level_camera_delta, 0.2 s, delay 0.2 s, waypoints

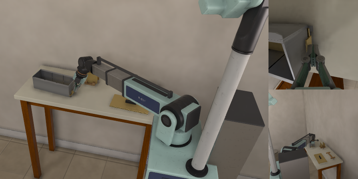R -267 1014 1371, -30 95 8, 92 31 -25, 0. Base. Camera 1050, 6 58 81, 99 -11 0

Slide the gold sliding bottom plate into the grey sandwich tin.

R496498502500500500500 B500500500
